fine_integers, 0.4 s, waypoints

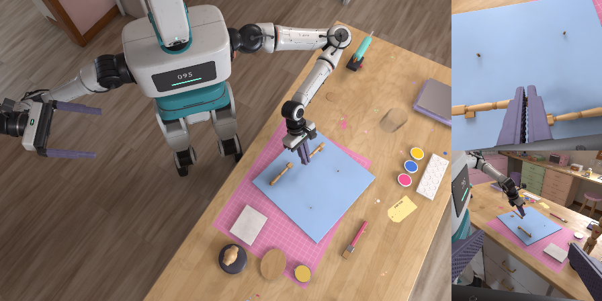R 290 -293 460, 20 91 -37, 98 -22 -1, 128. L 421 380 96, 45 21 -87, 47 -88 3, 4. Base. Camera 755 20 1208, -38 5 -92, 24 97 -5
29022,-29324,45997,-16774,-13335,-11229,12800,42135,37969,9649,-28593,-7275,-7616,435,0,0,0

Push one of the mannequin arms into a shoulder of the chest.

32127,-21210,40890,-15385,-12626,-11875,4933,42708,33856,14775,-31297,-5866,-5670,0,-45,-11,4
